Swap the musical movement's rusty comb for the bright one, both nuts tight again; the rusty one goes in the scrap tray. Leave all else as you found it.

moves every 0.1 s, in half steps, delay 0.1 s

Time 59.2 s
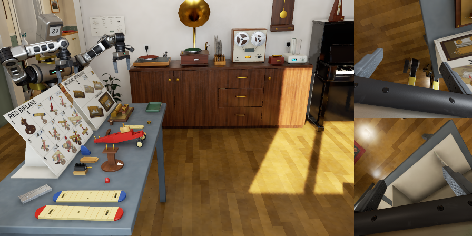C521 R334597670500600500552500585110e272554634 L404597725500600500448500415110e370555787

hold
R500496500 L500496500
R500482500e500482500 L500482500e500482500
R500466500e500464500 L500466500e500464500
R500452500e500454500 L500452500e500454500
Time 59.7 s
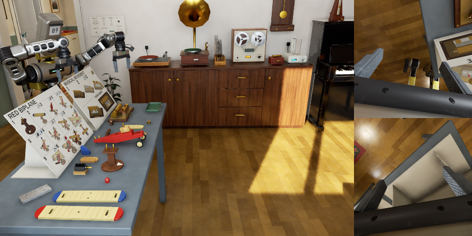C521 R334594670500600500552500585110e272553634 L405595725500600500448500415110e370554787

R500446500e501454502 L500446500e499454498
R500450500e501454502 L500450500e499454498
R500454500e500456500 L500454500e500456500
R500456500e500456500 L500458500e500456500
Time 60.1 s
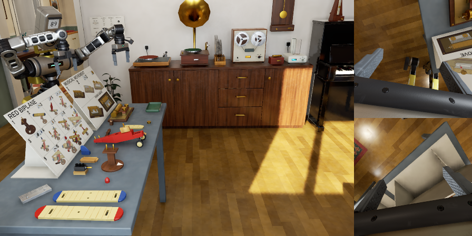C521 R334584670500600500552500585110e272543634 L404584725500600500448500415110e370544787

R500460500e500458500 L500460500e500458500
R500470500e499462498 L500470500e502462503
R500486500e501476497 L500486500e502476503
hold
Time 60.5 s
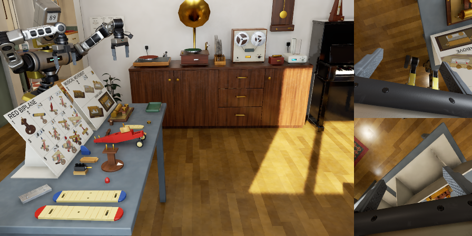C521 R334576670500600500552500585110e272534634 L404576725500600500448500415110e370535787

hold
hold
hold
hold
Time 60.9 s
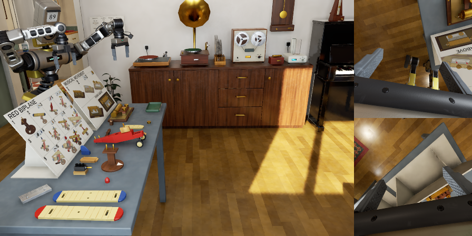C521 R334576670500600500552500585110e272533634 L404576725500600500448500415110e370534787

B499500504
B498500511
B497500520
B496500529
R501500502 L501500502 B495500538
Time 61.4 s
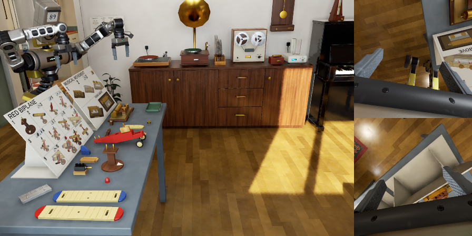C521 R335576672500600500550500587110e275533635 L404576730500600500450500413110e368534791

B494500546
B492499553
L499500503 B491499559
B491499565
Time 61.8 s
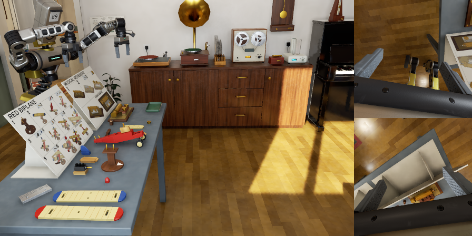C521 R342576683500600500538500593110e287533638 L403576749500600500462500407110e359534805

B490500571
R503500501 B489500575
B489499579
B489499581
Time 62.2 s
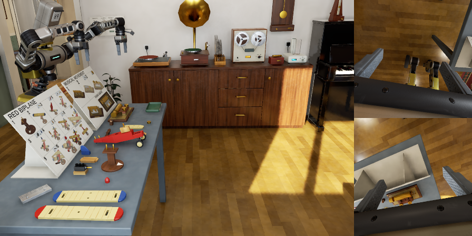C521 R350576702500600500518500598110e305533646 L396576780500600500482500402110e341534825

L500500500 B488499583
B488499583
B488499583
B489499581
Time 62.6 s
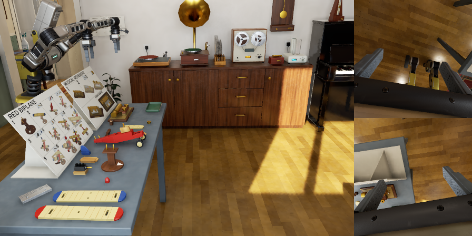C521 R353576726500600500493500600110e324533661 L379576812500600500507500400110e315534843

B489499579
B489499576
B489500572
B490500567
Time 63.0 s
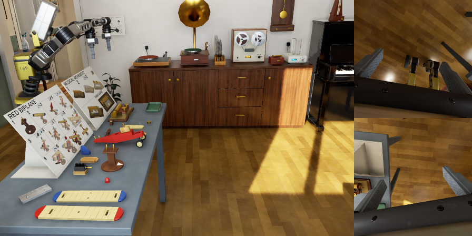C521 R351576749500600500470500595110e338533679 L356576838500600500530500405110e286534853

B492499561
R501500498 B493499554
L503498497 B493500547
B494500539
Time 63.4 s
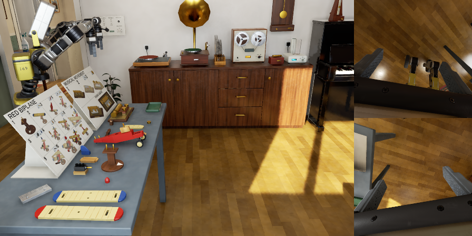C521 R346576766500600500453500588110e346533695 L334576855500600500547500412110e263534857

B496500531
R501500498 B497500522
B498500514
L501500498
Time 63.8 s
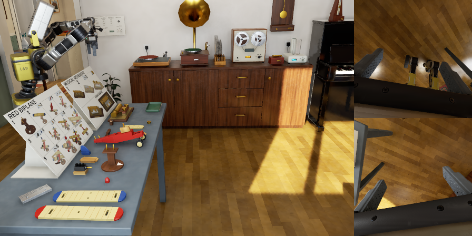C521 R342576774500600500445500583110e349533703 L322576861500600500555500417110e250534856

R501500498
hold
hold
hold
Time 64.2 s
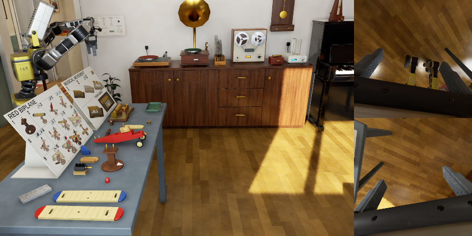C521 R342576775500600500443500582110e349533704 L320576862500600500557500418110e249534856

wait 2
B501500500
B505500498
B511500496
B516500495
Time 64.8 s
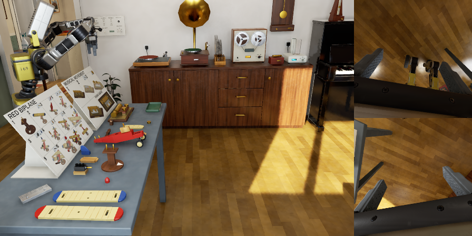C521 R343576775500600500444500583110e350533704 L321576862500600500556500417110e250534857

B521500494
B526500492
B531500490
B536499488
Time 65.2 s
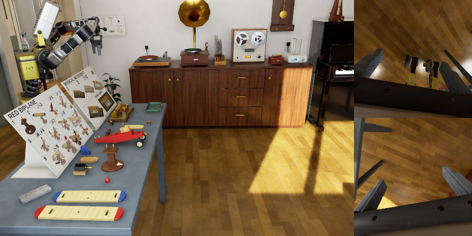C521 R351576779500600500445500584110e356533707 L332576866500600500555500416110e259534861

B541499487
B545499486
B549500485
B553500483
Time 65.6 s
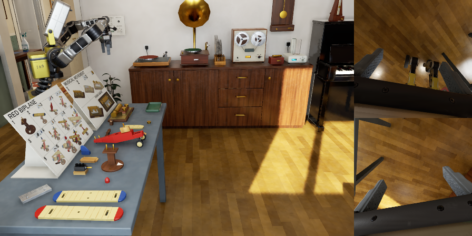C521 R368576784500600500449500586110e369533712 L352576873500600500551500414110e278534870

B557499482
B560498481
B563499480
B565499479
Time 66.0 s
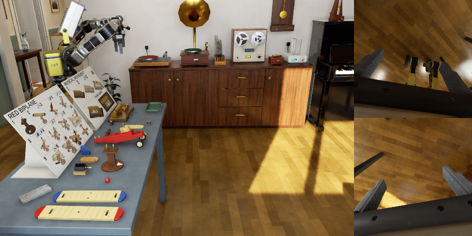C521 R391576791500600500454500589110e387533719 L380576880500600500546500411110e305534881

R500500500 B568499478
B570498477
L503500499 B572498477
B574498477
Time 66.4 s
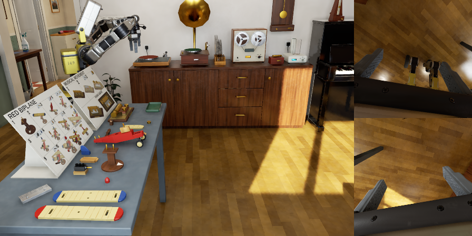C521 R418576797500600500460500592110e410533725 L413576887500600500540500408110e338534893

B575499476
B575499476
B575498476
B575498476
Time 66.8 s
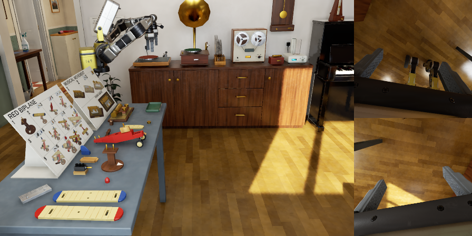C521 R449576802500600500466500594110e435533731 L450576892500600500534500406110e376534903

B575498476
B575499476
B573499477
B571499477
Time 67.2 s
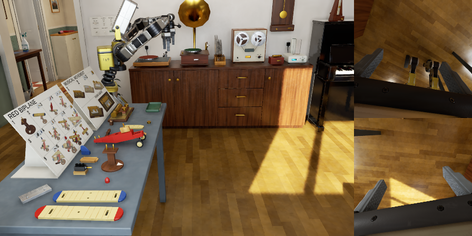C521 R476576804500600500472500596110e461533735 L483576894500600500528500404110e414534910

B569498478
B567498479
B565499480
B562499480
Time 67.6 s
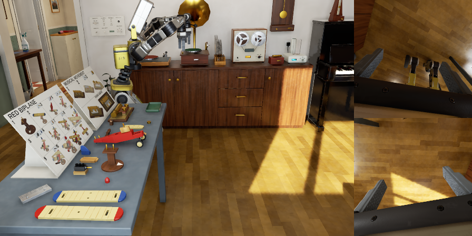C521 R508576805500600500480500598110e485533736 L522576893500600500521500402110e450534915

B558499481
R500500500 L498500500 B555499482
B551499484
B547500485
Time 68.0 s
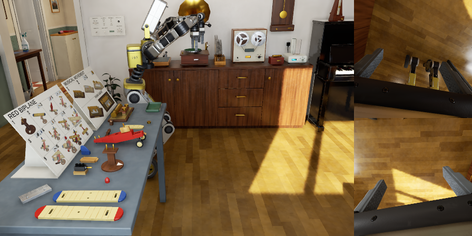C521 R529576804500600500484500599110e505533737 L547576892500600500516500401110e481534917

B543500487
B538500488
B533499489
B529499491
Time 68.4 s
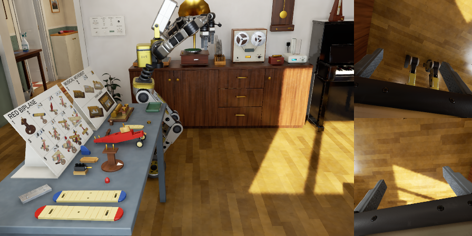C521 R549576802500600500489500599110e520533736 L571576889500600500511500401110e503534918

B524500493
B519500494
B513500495
B508500497
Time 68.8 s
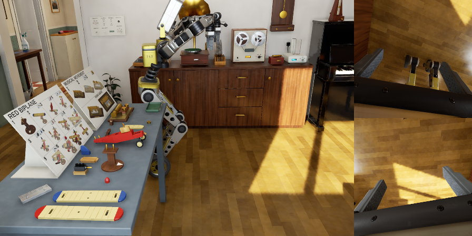C521 R558576801500600500491500600110e529533736 L582576888500600500509500400110e516534917

hold
hold
hold
hold
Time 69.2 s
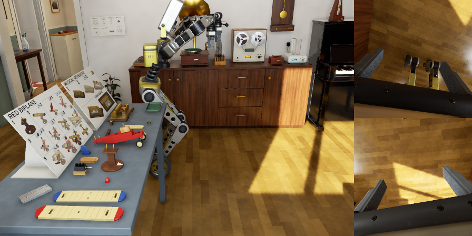C521 R559576801500600500491500600110e531533735 L583576887500600500509500400110e519534917

hold
E497500
E482500
E455501
E421502
E390503
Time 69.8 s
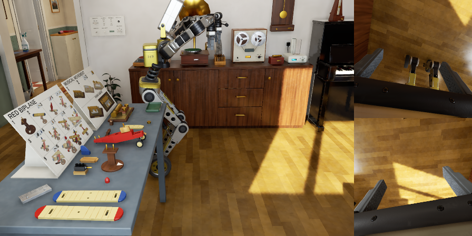C521 R559576801500600500491500600110e531533735 L583576887500600500509500400110e519534917

E367503
E356503
E357503
E371503
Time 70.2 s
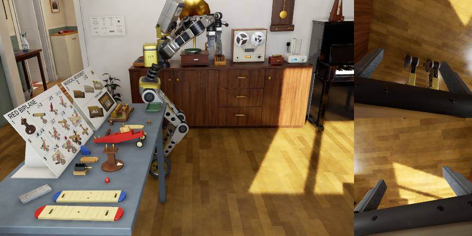C521 R559576801500600500491500600110e531533735 L583576887500600500509500400110e519534917

E397503
E432502
hold
hold
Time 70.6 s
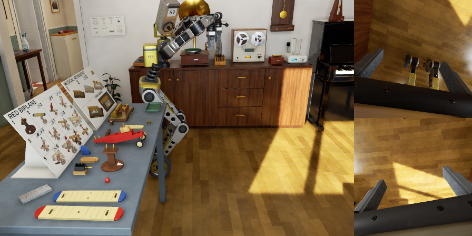C521 R559576801500600500491500600110e531533735 L583576887500600500509500400110e519534917

hold
hold
hold
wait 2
B503500497
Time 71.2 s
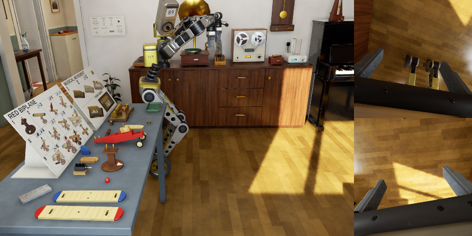C521 R559576801500600500491500600110e531533735 L583576887500600500509500400110e519534917

B510500487
B521500474
L504502497 B533499462
R504502497 B543498451
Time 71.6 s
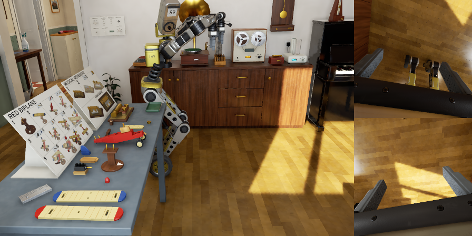C521 R563576796500600500497500600110e531533733 L592576881500600500503500400110e526534915

L503502497 B550497441
B556496433
B561496427
L501500498 B564496424
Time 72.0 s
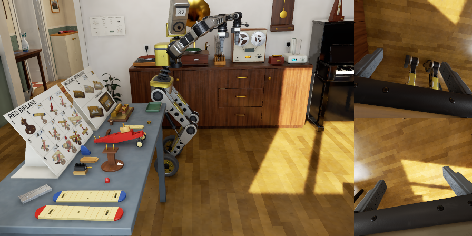C521 R579576778500600500515500599110e536533722 L623576856500600500485500401110e562534902

L500500498 B565496423
R498500500 B564495425
B561495428
B556496433
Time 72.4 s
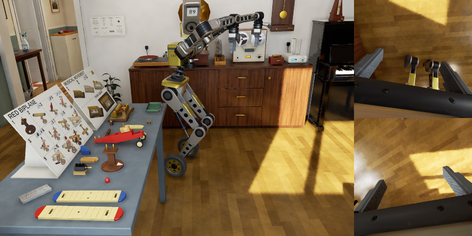C521 R594576751500600500537500593110e539533707 L654576817500600500463500407110e605534876

B549497441
B541498450
B532499461
B522500474
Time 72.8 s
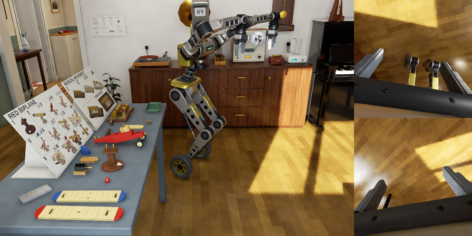C521 R600576729500600500552500585110e539533694 L671576785500600500448500414110e634534849

R500498502 L499498504 B511500487
R501498504 L499498506 B504500494
B502500493
B506500485
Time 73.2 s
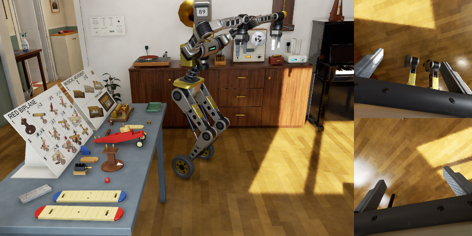C521 R601576725500600500555500583110e538533691 L673576778500600500445500417110e642534841

L502502498 B510500477
L501502496 B514500469
R500500498 B516500461
B519499454
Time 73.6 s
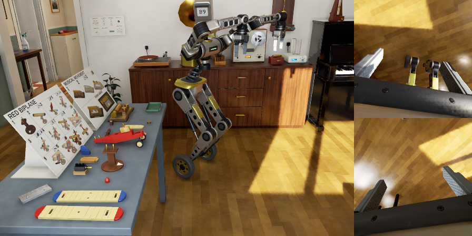C521 R598576718500600500561500579110e534533689 L675576765500600500439500421110e647534832

L499500498 B522499448
B524499443
B526498437
R498500501 B528498432
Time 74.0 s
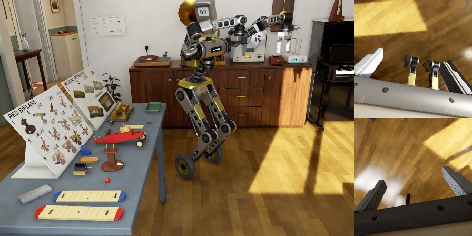C521 R593576705500600500572500570110e524533686 L675576741500600500428500430110e657534810

B530498427
L499500498 B532498424
B533498421
R499500498 B534497418
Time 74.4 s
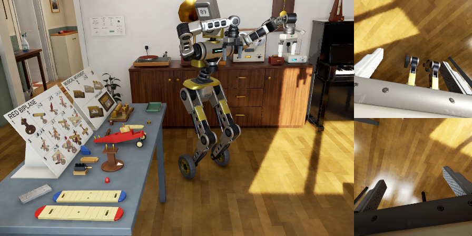C521 R580576688500600500585500553110e509533683 L668576705500600500415500447110e665534776

B534497416
B535497416
B535498416
B535497416
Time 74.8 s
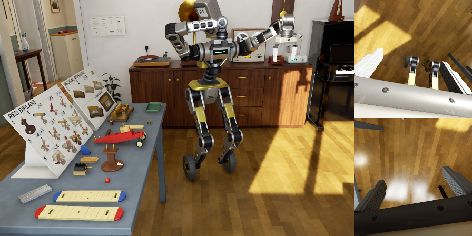C521 R559576669500600500596500527110e491533684 L648576661500600500404500473110e666534735

B534497417
B533497419
B532498422
B531498425
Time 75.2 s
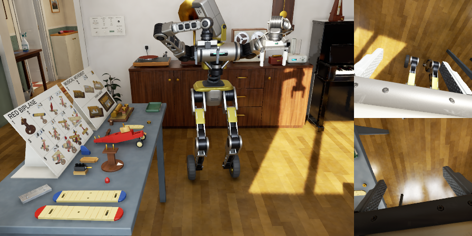C521 R536576658500600500600500503110e474533689 L621576629500600500400500497110e656534696

B529498429
B527498434
B525499440
L502500500 B523499445
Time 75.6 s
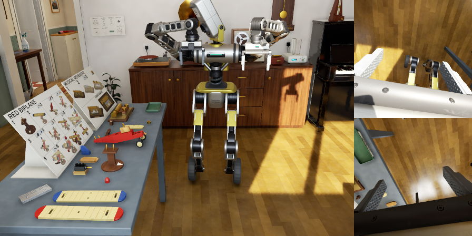C521 R516576654500600500598500482110e461533697 L592576608500600500402500518110e640534665

B520499451
B517499458
B514500465
R502500500 L502500500 B511500473
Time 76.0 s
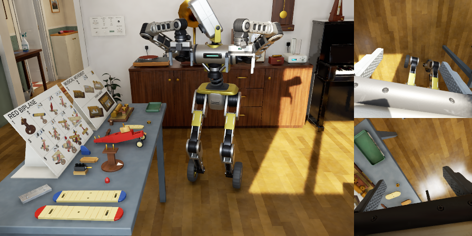C521 R502576653500600500595500469110e453533705 L571576597500600500405500531110e626534646

L502500500 B508500480
B505500488
R502500500 L502500500
hold
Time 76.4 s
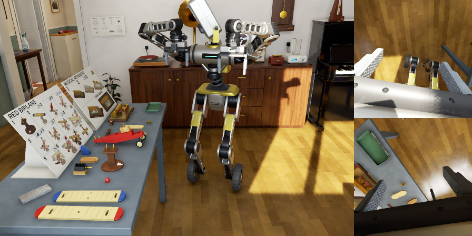C521 R496576654500600500593500464110e451533708 L563576594500600500407500536110e619534638

hold
hold
hold
E510501
E535503
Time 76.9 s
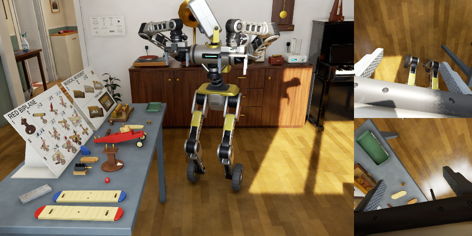C521 R497576654500600500593500464110e451533708 L564576594500600500407500536110e619534638

E568506
E597508
E611509
E605508
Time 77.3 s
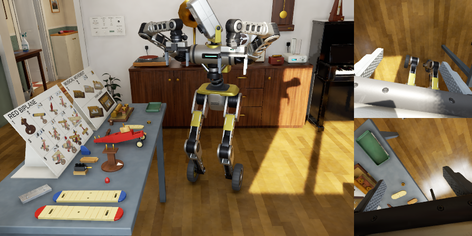C521 R497576654500600500593500464110e451533708 L564576594500600500407500536110e619534638

E579506
hold
hold
hold
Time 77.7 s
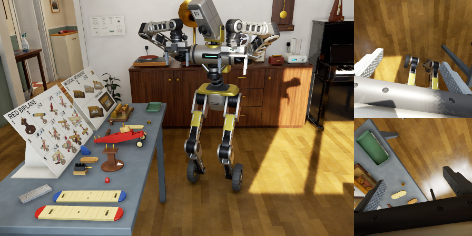C521 R497576654500600500593500464110e451533708 L564576594500600500407500536110e619534638

hold
hold
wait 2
R478500503500500500460
R454502507500508500460
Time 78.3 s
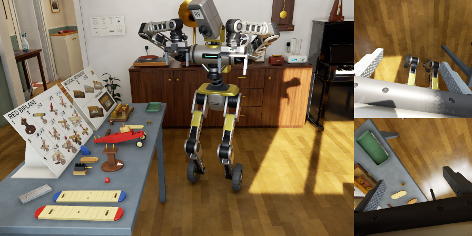C521 R497576654500600500593500464110e451533708 L564576594500600500407500536110e619534638

R438504507500548500460
R434504507500590500461e481500541
R433506508500610500500e484496543
R434508509500614500500e483500540
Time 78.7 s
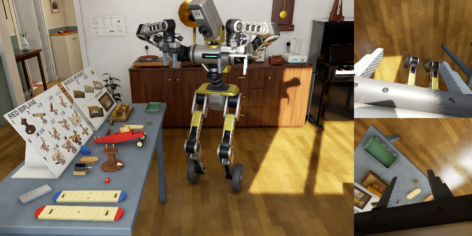C521 R485577655500600500576500435038e446534714 L564576594500600500407500536110e619534638

R433512508500614500500e484502536
R433512508500614500500e488502534
R434516509500614500500e488504531
R435518508500616500500e491506528
